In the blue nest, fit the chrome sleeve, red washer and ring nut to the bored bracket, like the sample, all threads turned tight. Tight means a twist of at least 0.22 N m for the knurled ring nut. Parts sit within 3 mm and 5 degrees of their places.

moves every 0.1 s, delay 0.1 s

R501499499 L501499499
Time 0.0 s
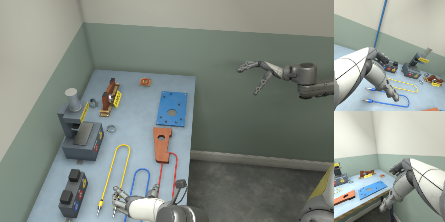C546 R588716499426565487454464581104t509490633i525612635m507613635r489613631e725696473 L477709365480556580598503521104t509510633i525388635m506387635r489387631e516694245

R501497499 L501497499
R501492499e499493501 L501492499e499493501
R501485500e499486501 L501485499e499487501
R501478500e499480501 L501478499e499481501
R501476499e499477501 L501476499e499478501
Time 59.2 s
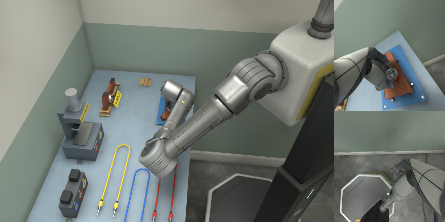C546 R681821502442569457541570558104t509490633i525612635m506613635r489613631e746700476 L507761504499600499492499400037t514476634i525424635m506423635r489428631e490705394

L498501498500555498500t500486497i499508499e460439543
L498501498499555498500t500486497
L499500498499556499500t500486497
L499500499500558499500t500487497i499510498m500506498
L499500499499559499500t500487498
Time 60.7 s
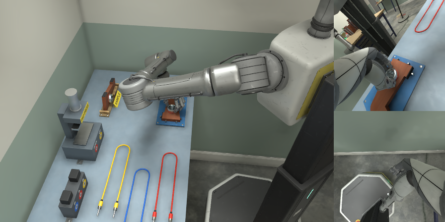C546 R681821502443569457541570558104t509490633i525612635m506613635r489613631e746700476 L506761504500600500420500560037t514476634i525424635m506422635r489428631e474682443

L501500499500497500500t500501500i500499500m500499500r500499500
L501499499500481500500
L501499499500464500500i500499500m500499500r500498500
L500499498500451500500t500501500i500499500m500499500r500498500e494497458
L500499498501444500500t500503500i500496500m500496500r500496500
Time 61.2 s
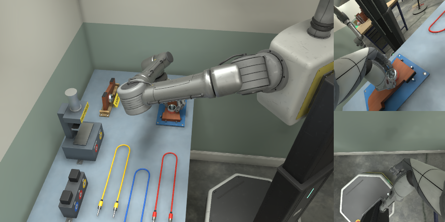C546 R681821502443569456541570558104t509490633i525612635m506613635r489613631e746700476 L507761504499600499405500531041t514478634i525422636m506421635r489427631e473682438

L500499498501442500500t499503500m500497500
L500499499501442500500m500499500r500497500e500493447
L500500499501442500500t500501500r500495500
L502499500502444500500r500494500e513514449
L503499499502445500500m501500500e526538448
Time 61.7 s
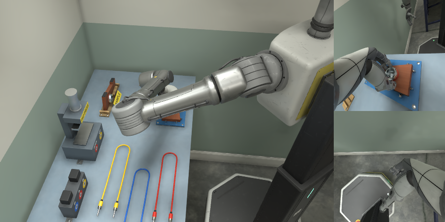C546 R681821502443569457541570558104t509490633i525612635m506613635r489613631e746700476 L506762504499600498423498436047t513481634i525418636m506418635r489421631e472680413

L503499500502444500500
L502499500502443501500m500499500
L501499500502441501500e562577476
L500498500501440502500
L499499500501440502500
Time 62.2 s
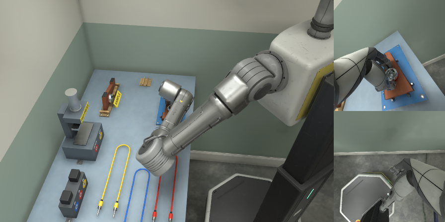C546 R681820502443569457541570558104t509490633i525612635m506613635r489613631e746700476 L507761504502600499512499401047t513481634i525418636m506418635r489417631e491706394

L500499500500440502500
L500500500500442501500
L500499500499449501500e553539545
L501500500499459502500
L501499500499476502500
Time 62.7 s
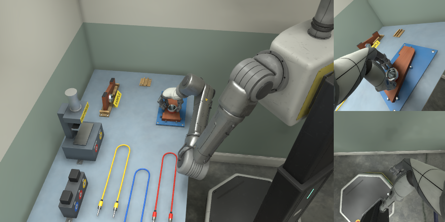C546 R681821502443569457541570558104t509490633i525612635m506613635r489613631e746700476 L507761504502600501589499454047t513481634i525418636m506418635r489417631e524736406

L500499499499490501500
hold
hold
L500500499t500498500i500503500m500502500r500502500
L500500500500499500500t501495500i500505500m500505500r500505500
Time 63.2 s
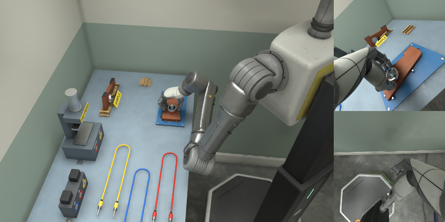C546 R681821502442569457541570558104t509490633i525612635m506613635r489613631e746700476 L507761504500600500595500467047t513481634i525418636m506418635r489417631e530740413

Li500505500r500505500
Lt501495500i500506500m500505500r500505500
L500500499500502500500t500501500i500501500m500505500r500505500
L500500499500506500500m500501500r500505500
L500501499500517500500t500494499i499504499r500504500e482490481
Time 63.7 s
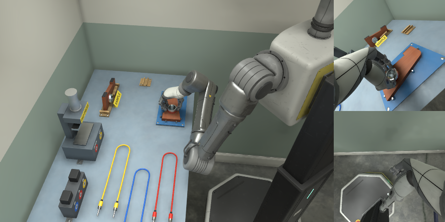C546 R681821502442569457541570558104t509490633i525612635m506613635r489613631e746700476 L507761505500600500594500466039t514478634i525422636m506423635r489425631e530740413

L501501499500531500500t501488498i499508498m500502499
L500501498500544500500t501488498
L500501498501553499500t501488498i499508499m500504499e443456456
L500500498501558499500t501487498i499509499
L500500498501559499500t501486497i499510498m500505499
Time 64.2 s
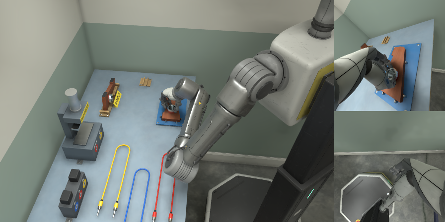C546 R681821502442569457541570558104t509490633i525612635m506613635r489613631e746700476 L507761505499600499552500415037t514476634i525423636m506423635r489428631e513728399

L501501499500560498500t500487498
L501501499500559498500t500487497
L500501498500556498500t500487497i499509498
L499501498500554498500t500486497e456434537
L498501497500553499500t500486497m501504499
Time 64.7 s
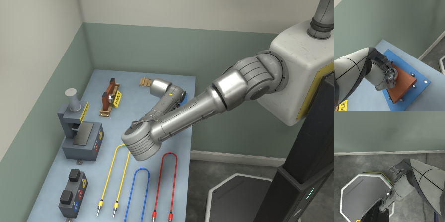C546 R681821502443569457541570558104t509490633i525612635m506613635r489613631e746700476 L507762504499600499454499411036t514476634i525424635m506423635r489428631e480692399

L499501498500554499500t500486497
L499500498499557499500t500487497
L500500499499559499500t500487498
L500500499499559499500t500487498
L500500498498559499500t500487498
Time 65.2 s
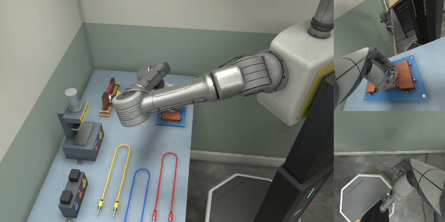C546 R681821502443569456541570558104t509490633i525612635m506613635r489613631e746700476 L507762504499600501401500489037t514476634i525423635m506423635r489428631e471679422

L500500498498553500500t500487497
L500500499499545500500t500487497
L500500499499529500500t500486497
L500500498499513501500t499486497
Lt500486497
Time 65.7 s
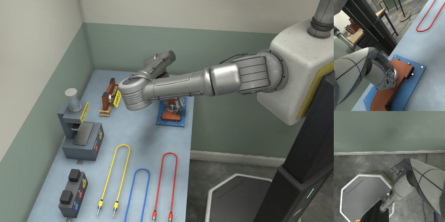C546 R681821502443569456541570558104t509490633i525612635m506613635r489613631e746700476 L507762504501600500419500559037t514476634i525424635m506423635r489428631e473681442

Lt499486497
Lt499487498i499508499m500504499
L500500499500501500500t500494499i500503499m500502499
L500500499500502500500t500501500i500499500m500499500
L500500498500491500500r500499500
L501499498500474500500t500501500m500499500
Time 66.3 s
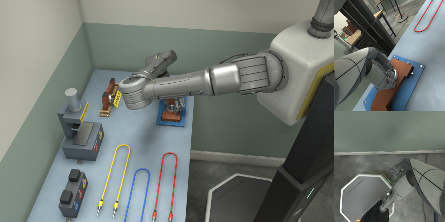C546 R681821502442569457541570558104t509490633i525612635m506613635r489613631e746700476 L507762504500600500421500561038t514477634i525423635m506422635r489428631e474682444

L501499498500458500500i500499500m500499500r500498500e494497466
L500499499500447500500t500501500i500498500m500498500r500497500
L500499499501442500500t500503500i500496500m500497500r500496500
L500499499501441500500t500502500i500497500
L500499499501441500500i500498500m500498500r500497500
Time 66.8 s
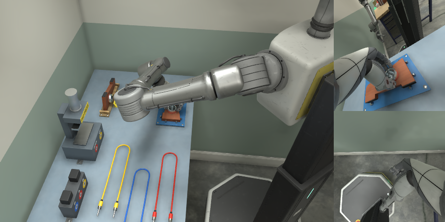C546 R681821502443569457541570558104t509490633i525612635m506613635r489613631e746700476 L507762504499600499400499493043t514479634i525420636m506420635r489425631e471680426

L501499500502441500500i500499500r500494500e508505447
L503498500502443500500r500494500e524535443
L504498500502444500500e538557446
L502498500502443500500e550568456
L501498501502441501500
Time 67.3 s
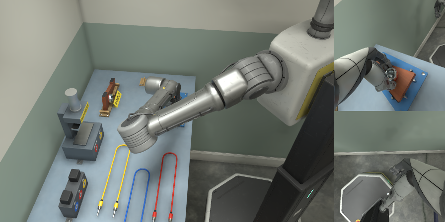C546 R681821502443569457541570558104t509490633i525612635m506613635r489613631e746700476 L507762504500600498453498412047t513481634i525418636m506418635r489417631e479691400

L500498501502440502500
L499499501501440502500
L499499501501440502500
L500499500500441502500
L501499500500445501500
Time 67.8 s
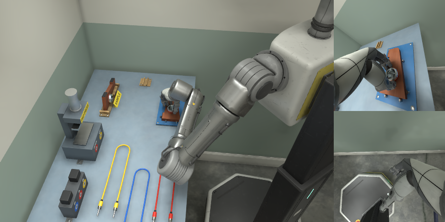C546 R681821502443569457541570558104t509490633i525612635m506613635r489613631e746700476 L507761504501600500551499414047t513481634i525418636m506418635r489417631e511726396

L500499500499452501500e547531546
L500499500499467501500
L500499500499484502500
hold
hold
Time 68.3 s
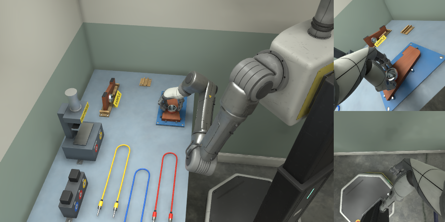C546 R681821502442569456541570558104t509490633i525612635m506613635r489613631e746700476 L507761504501600500594500467047t513481634i525418636m506418635r489417631e532740413

L500500499500500500500t500499500i500501500r500501500
L500500499500499500500t501496500i500504500m500503500r500504500
Lt501495500i500505500m500505500r500505500
Lt501495500i500505500r500505500
Lt500501500i500506500m500505500r500505500
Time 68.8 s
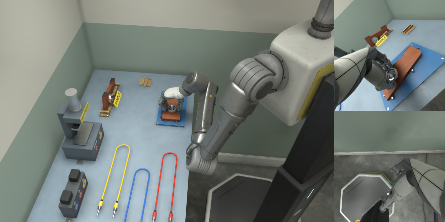C546 R681821502442569457541570558104t509490633i525612635m506613635r489613631e746700476 L507761504500600500595500468043t514479634i525420636m506419635r489419631e533741413

L499500500500502500500t500498500i500502500m501500500r500506500
L500500500500505500500t501492499i499504499m500501500r500504500
L500501499500517499500t501485497i499506498m500502499
L500501498500531499500t501484497i499507498m500504499e470483469
L500501498500545500500t501484497i499510498m500505499
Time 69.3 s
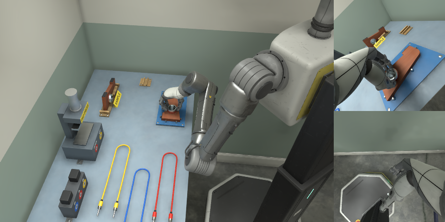C546 R681821502442569456541570558104t509490633i525612635m506613635r489613631e746700476 L507761505500600499591500459038t514476634i525423636m506422635r489427631e530739411

L500501499501553500500t501486497r500502500e442457456
L500501499501558499500t501486497m500505499
L500501498500559498500t501485497r500501500
L501501499500559498500t501485497
L501501499500559498500t501485497
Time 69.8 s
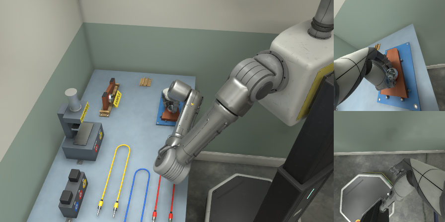C546 R681821502442569457541570558104t509490633i525612635m506613635r489613631e746700476 L507762504499600499523499403037t514476634i525423635m506423635r489429631e501717394

L500501498500558498500t501485497
L499501498500556498500t501485497i500509498e453434537
L499501498500554498500t500485497
L499501498500555499500t500485497
L500501498499557499500t500485497
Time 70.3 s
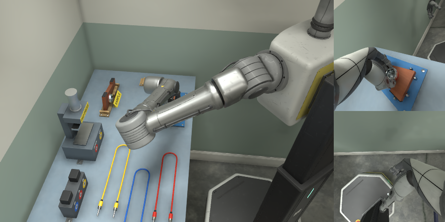C546 R681821502443569457541570558104t509490633i525612635m506613635r489613631e746700476 L507762504499600500430499428037t514476634i525423635m506423635r489428631e474684407

L500500499499559499500t500486497
L500500499499559499500t500486497
L501501498499558499500t500486497
L501501498498553500500t500486497
L500500498498544500500t500485497
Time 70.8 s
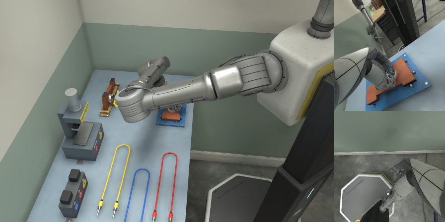C546 R681821502443569456541570558104t509490633i525612635m506613635r489613631e746700476 L507762504500600501402500521037t514476634i525423635m506423635r489428631e472682432

L500500498499528500500t500484497
Lt500484497
L500500498499503501500t500484497
Lt500484497
Lt500484497
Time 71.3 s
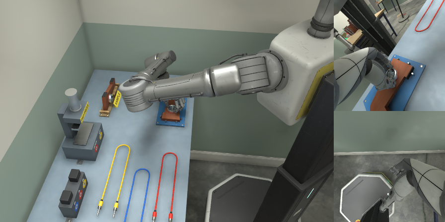C546 R681821502443569457541570558104t509490633i525612635m506613635r489613631e746700476 L507762504500600500420500560037t514476634i525424635m506423635r489428631e474683443

Lt500487497i499507499m500504499
L500500498500501500500t500494499i500503499m500502499
Lt500501500i500499500m500499500
L500500498500489500500r500499500
L500500498500473500500i500499500m500499500r500498500
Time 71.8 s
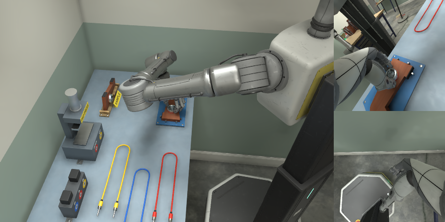C546 R681821502443569457541570558104t509490633i525612635m506613635r489613631e746700476 L507762504500600500420500560039t514478634i525423635m506422635r489428631e474683443

L500499498500457500500t500501500i500499500m500499500r500498500
L501499499500447500500t500502500i500497500m500498500r500497500e494495454
L501499499501442500500t499504500i500496500m500496500r500496500
L500499499501441500500t500503500m500497500r500497500
L500499499501442500500t500501500r500496500
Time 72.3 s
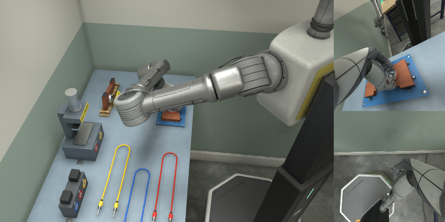C546 R681821502443569457541570558104t509490633i525612635m506613635r489613631e746700476 L507762504499600499402499481046t513481634i525419635m506419635r489424631e472682425

L501499500501443500500r500494500e509505450
L502498500502443500500t500499500e522528447
L503498501502443500500
L503498500502442501500e549567457
L502498501502441501500
